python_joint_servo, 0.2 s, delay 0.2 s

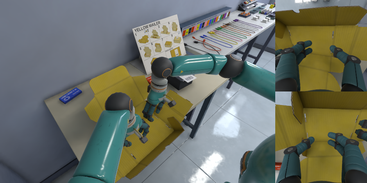R joints 129 19 -69 66 -84 96 156, 507 136 904, -1 6 -100, -17 98 6, 36, tips 0 -27 146, 12 26 146, -12 26 146. L joints 144 96 -106 115 -63 74 134, 464 266 898, 2 -24 -97, -2 97 -24, 48, tips 0 32 146, 12 -32 147, -12 -32 147. Torso joints 334. Base. Camera 201 453 1444, 58 -44 -68, -60 -80 0
right.servo_j([2.260, 0.337, -1.198, 1.151, -1.466, 1.679, 2.725])
right.gripper.move(0.036)
right.move_thumb(0.000, -0.027, 0.146)
right.move_index(0.012, 0.026, 0.146)
right.move_middle(-0.012, 0.026, 0.146)
left.servo_j([2.508, 1.681, -1.859, 2.011, -1.095, 1.286, 2.340])
left.gripper.move(0.048)
left.move_thumb(0.000, 0.032, 0.146)
left.move_index(0.012, -0.032, 0.147)
left.move_middle(-0.012, -0.032, 0.147)
torso.move(0.334)
base.move(0.000, 0.000, 0.000)

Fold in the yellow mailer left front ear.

right.servo_j([2.180, 0.244, -1.292, 1.085, -1.550, 1.610, 2.607])
right.move_middle(-0.012, 0.026, 0.147)
left.servo_j([2.466, 1.915, -1.836, 2.049, -0.937, 1.292, 2.019])
left.gripper.move(0.032)
left.move_thumb(0.000, 0.024, 0.146)
left.move_index(0.012, -0.024, 0.147)
left.move_middle(-0.012, -0.023, 0.147)
